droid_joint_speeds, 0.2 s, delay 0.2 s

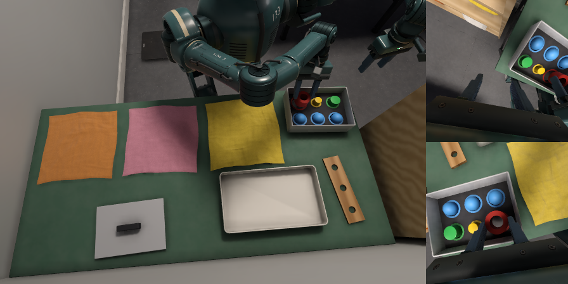R joints 108 -15 -95 99 -91 97 -41, 316 114 75, 37 -18 -91, -45 -89 0, 46. L joints 110 74 -86 119 106 -107 37, 354 324 154, 1 0 -100, -18 -98 0, 60. Torso joints 256. Base. Camera 575 -362 798, -31 14 -94, 44 90 -1

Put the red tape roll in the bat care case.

[-0.04, -0.02, -0.05, 0.02, -0.04, -0.03, 0.04, 0.63, 0.00, 0.00, 0.00, 0.00, 0.00, 0.00, 0.00, 0.45, 0.000, 0.000, 0.000, 0.00]
